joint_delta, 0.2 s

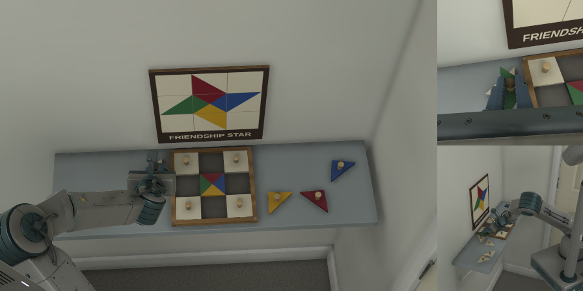R joints -90 50 -61 129 -36 -41 -115, 492 352 74, 62 46 -64, 60 -80 0, 14. Torso joints 490. Camera -99 -293 1641, 41 31 -86, 61 -79 0

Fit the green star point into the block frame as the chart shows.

R465509489504582617556493
